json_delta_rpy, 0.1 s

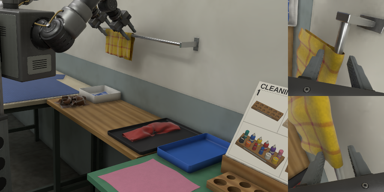R 625 -196 424, 68 -21 -71, 68 -21 71, 45. L 689 12 423, 68 -21 -70, 67 -21 71, 46. Base. Camera -820 -1267 598, 80 53 -27, 57 -82 5

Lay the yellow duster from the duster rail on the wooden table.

{}
